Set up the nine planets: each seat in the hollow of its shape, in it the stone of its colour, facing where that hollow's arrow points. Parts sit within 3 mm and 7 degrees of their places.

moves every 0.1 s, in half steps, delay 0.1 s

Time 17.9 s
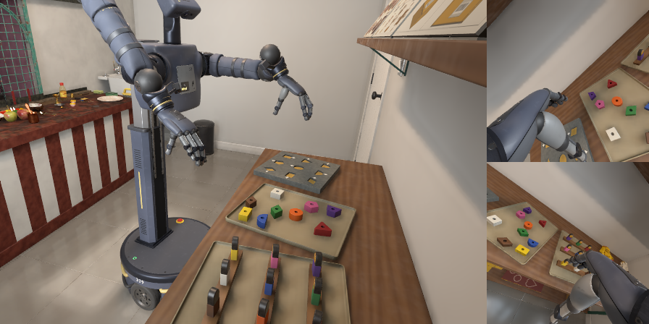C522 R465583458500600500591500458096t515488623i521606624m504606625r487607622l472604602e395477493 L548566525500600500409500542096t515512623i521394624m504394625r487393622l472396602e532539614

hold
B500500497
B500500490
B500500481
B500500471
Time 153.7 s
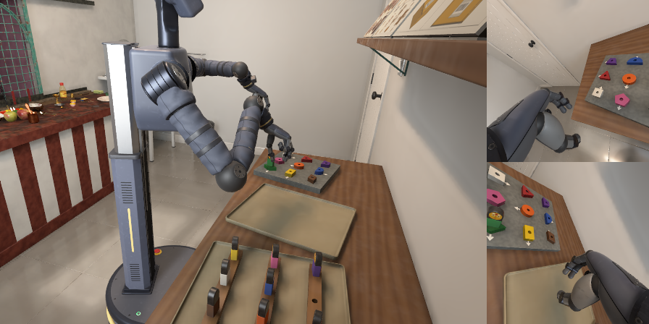C522 R542608524507597475596500527033t515523625i524572626m506570625r490540566l478539560e498600461 L526588624500600500410500457051t515487624i524421625m506420625r490460566l479461560e450546675

Rt500471499i496529499m500475460
Rt500474497i495524496m499483461
Rm500495476
Rt500492498i496505498m501499490
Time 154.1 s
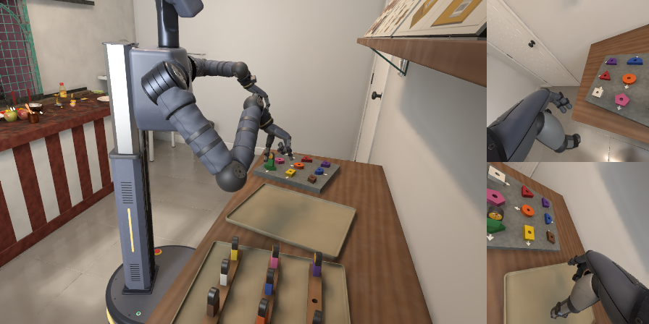C522 R542608524507597475596500527066t515492624i519602625m505543583r490540566l478539560e498600461 L526588624500600500410500457051t515487624i524421625m506420625r490460566l479461560e450546675

Rm501500495
Rm501500496
Re513486490
Re530464474
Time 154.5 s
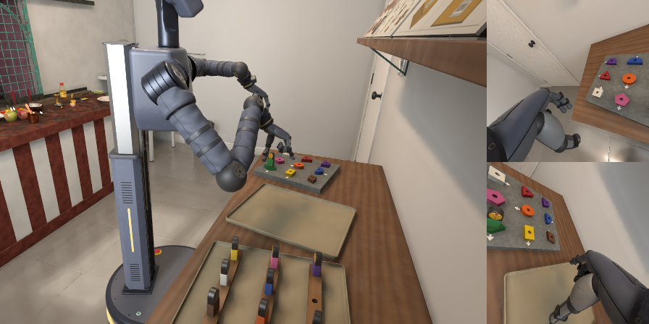C522 R542608524507597475596500527072t515488623i516606624m506543575r490540566l478539560e499598460 L526588624500600500410500457051t515487624i524421625m506420625r490460566l479461560e450546675

R500500500e540448467
Re542440465
Re540436470
Re539434474
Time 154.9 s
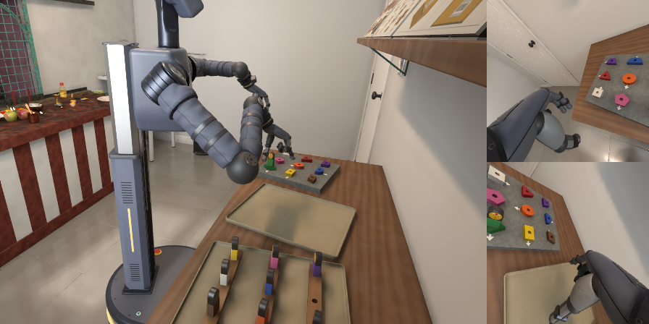C522 R542608524507597475596500527072t515488623i516606624m506543575r490540566l478539560e508586453 L526588624500600500410500457051t515487624i524421625m506420625r490460566l479461560e450546675

Re536432479
Re533430482
Re531428486
hold
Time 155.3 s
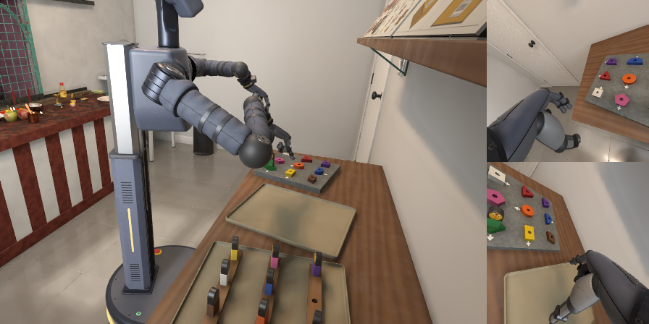C522 R542608524507597475596500527072t515488623i516606624m506543575r490540566l478539560e516570449 L526588624500600500410500457051t515487624i524421625m506420625r490460566l479461560e450546675

Re506484497
hold
hold
hold
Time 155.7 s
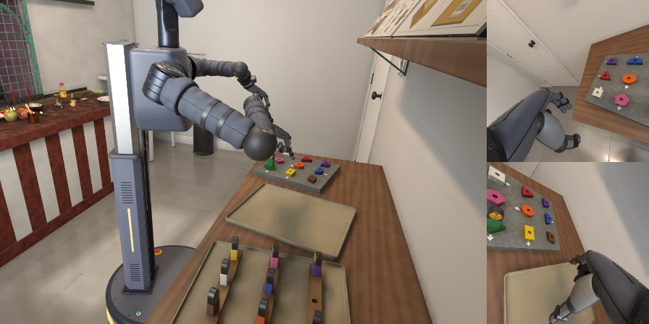C522 R542608524507597475596500527072t515488623i516606624m506543575r490540566l478539560e517568449 L526588624500600500410500457051t515487624i524421625m506420625r490460566l479461560e450546675

R502500490500504500500t500508502i499492502
R503500477500510500500t500512502i499489502
R508500453503518500500t500512501i500489501
R514500434503528500500t500511500i500489500
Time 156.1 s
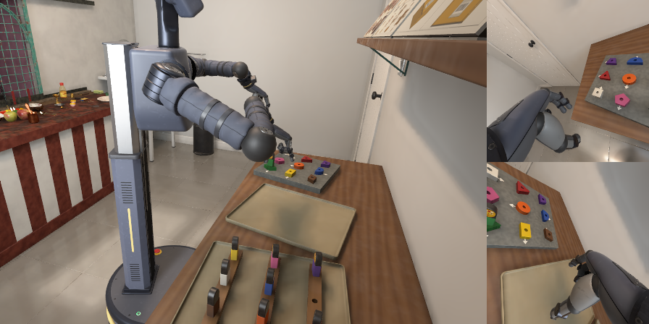C522 R542608521505597475598500522058t515497625i515596626m506543575r490540566l478539560e516568447 L526588624500600500410500457051t515487624i524421625m506420625r490460566l479461560e450546675

R520500417503536500500t500509499i500490499
R524500407503540500500t500511500i500489500e471488447
R520500400500542500500t500502500i500499500e467484443
R513498396500544500500t500508500i500492500m500500498r500500499l501501499e462488443
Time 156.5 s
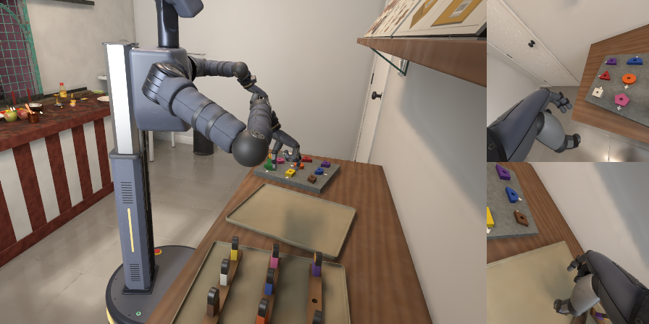C522 R546608502498597477600500494039t515509625i515583625m506543575r490540566l478539560e510568436 L526588624500600500410500457051t515487624i524421625m506420625r490460566l479461560e450546675

R506500394503542500500t500503500i500496500m500501500r500499500l501500500e456488445
R501500394501542499500r500499500e453488445
R496500395501542499500t500501500i500497500m500500501r500500501e452482447
R494500395501540499500t500508499i501491499m500500498r500501498l500500498
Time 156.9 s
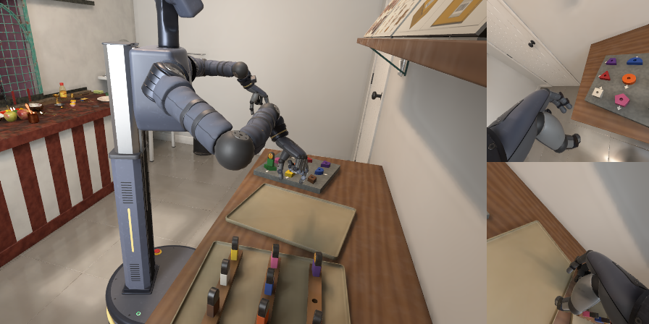C522 R547608476491598481591500458034t515513625i515579625m506544574r490540566l479539560e497563420 L526588624500600500410500457051t515487624i524421625m506420625r490460566l479461560e450546675

R491498395501540499500t500501500i500498500m500499500r500501500l500500499
R488500395501542499500i500503500l500501500
R491504395501542499500m500500501r500500501l500500501
R494508395500542500500t500499500
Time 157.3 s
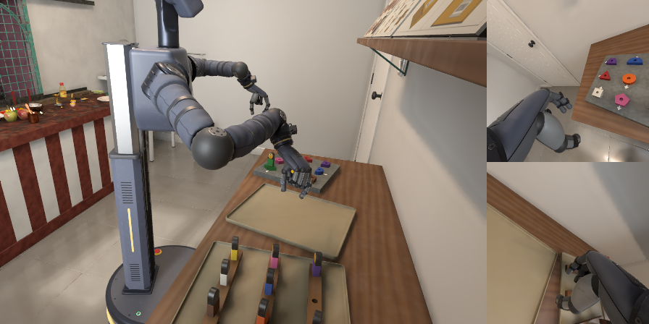C522 R545609452487598486573500432031t515514625i515578625m506543574r490541566l479539559e485559411 L526588624500600500410500457051t515487624i524421625m506420625r490460566l479461560e450546675

R496518398500540500500
R499528398501540499500
R501526397500542497500e469482482
R502518395500542497500e475482485
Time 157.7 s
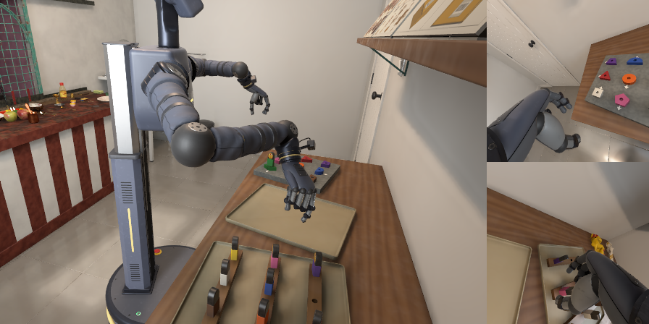C522 R544613433484598491552501414032t515514624i515579625m506544574r490541566l478539560e478556407 L526588624500600500410500457051t515487624i524421625m506420625r490460566l479461560e450546675

R502510395500542497500e482484490
R502504395500542497500
R502502395500542497500
R502506395500542497500
